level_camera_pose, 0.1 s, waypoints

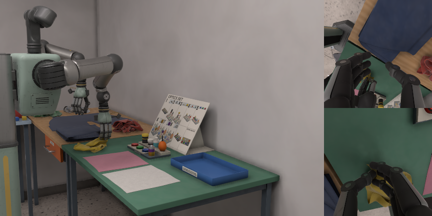R -321 519 2051, 3 100 -7, 39 -8 -92, 0, tips 0 -13 143, 23 -9 142, 0 3 147, -23 -10 142. L -475 392 2182, 0 100 0, 50 0 87, 34, tips 0 27 145, 23 -25 147, 0 -25 146, -23 -25 147. Base. Camera 566, 0 17 99, 100 0 0
R420630763503600493539492408000t500500500i500500500m500500500r500500500 L381598796500600500550500587034t500500500i500500500m500500500r500500500 B500500500

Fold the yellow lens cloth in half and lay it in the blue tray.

R419627762503600493538493408000t500513493m500486494 L381598796500600500550500587035m500499500
